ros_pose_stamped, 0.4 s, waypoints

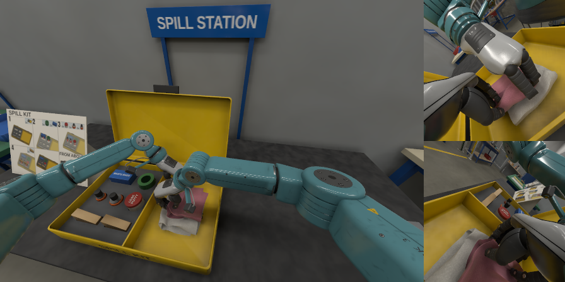R 393 201 55, -1 0 -100, 1 100 0, 13, tips 15 33 123, 22 60 126, 4 62 126. L 474 202 56, 0 0 -100, 2 100 0, 13, tips 16 -31 123, 21 -60 126, 3 -59 125. Base. Camera 164 15 530, 79 14 -60, 17 -99 0
right_pose: {position: {x: 0.3933, y: 0.2008, z: 0.0554}, orientation: {x: -0.007, y: -1.000, z: 0.000, w: 0.003}}
right_gripper: {position: 0.0130}
right_thumb: {thumb_x: 0.0149, thumb_y: 0.0331, thumb_z: 0.1235}
right_index: {index_x: 0.0218, index_y: 0.0599, index_z: 0.1257}
right_middle: {middle_x: 0.0041, middle_y: 0.0623, middle_z: 0.1258}
left_pose: {position: {x: 0.4744, y: 0.2024, z: 0.0564}, orientation: {x: 0.009, y: 1.000, z: 0.000, w: 0.001}}
left_gripper: {position: 0.0133}
left_thumb: {thumb_x: 0.0159, thumb_y: -0.0312, thumb_z: 0.1234}
left_index: {index_x: 0.0212, index_y: -0.0600, index_z: 0.1260}
left_middle: {middle_x: 0.0033, middle_y: -0.0589, middle_z: 0.1250}
base: {forward: 0.0000, left: 0.0000, turn_left: 0.000}

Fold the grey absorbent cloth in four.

right_pose: {position: {x: 0.3937, y: 0.2106, z: 0.0638}, orientation: {x: -0.011, y: -1.000, z: 0.000, w: 0.002}}
right_gripper: {position: 0.0440}
right_thumb: {thumb_x: 0.0153, thumb_y: 0.0166, thumb_z: 0.1240}
right_index: {index_x: 0.0208, index_y: 0.0766, index_z: 0.1250}
right_middle: {middle_x: 0.0040, middle_y: 0.0759, middle_z: 0.1252}
left_pose: {position: {x: 0.4748, y: 0.2122, z: 0.0651}, orientation: {x: 0.009, y: 1.000, z: 0.000, w: 0.000}}
left_gripper: {position: 0.0443}
left_thumb: {thumb_x: 0.0153, thumb_y: -0.0175, thumb_z: 0.1240}
left_index: {index_x: 0.0213, index_y: -0.0771, index_z: 0.1253}
left_middle: {middle_x: 0.0044, middle_y: -0.0769, middle_z: 0.1252}
